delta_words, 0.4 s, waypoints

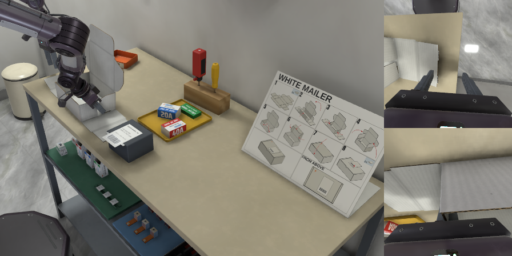R -349 863 1341, 40 87 31, -62 0 79, 2. L -624 827 1667, 12 98 -15, -61 19 77, 70. Base. Camera 886, 1 58 82, 100 -1 0

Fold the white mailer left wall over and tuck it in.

R down 3 tipaway 0 close 2 L left 12 down 31 away 14 tipaway 3 tipleft 3 B500500500
